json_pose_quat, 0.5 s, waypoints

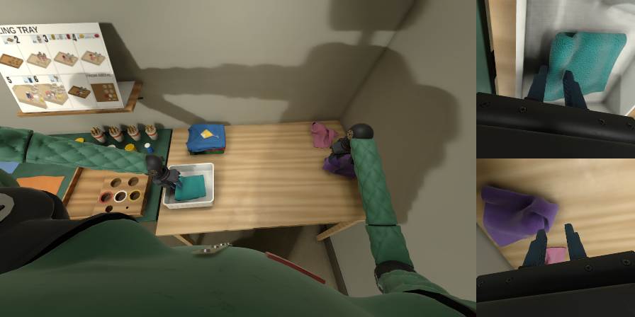R 735 -333 915, 13 4 -99, -34 94 0, 30. L 445 407 829, 7 -23 -97, 28 -93 24, 26. Base. Camera 130 19 1679, 53 12 -84, 23 -97 0
{"right": {"position": [0.735, -0.333, 0.915], "rotation": [0.066, -0.173, 0.983, 0.010], "gripper": 0.030}, "left": {"position": [0.445, 0.407, 0.829], "rotation": [0.118, 0.982, 0.146, 0.018], "gripper": 0.026}, "base": [0.000, 0.000, 0.000]}

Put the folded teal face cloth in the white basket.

{"left": {"position": [0.441, 0.418, 0.869], "rotation": [0.059, 0.987, 0.147, 0.008]}}
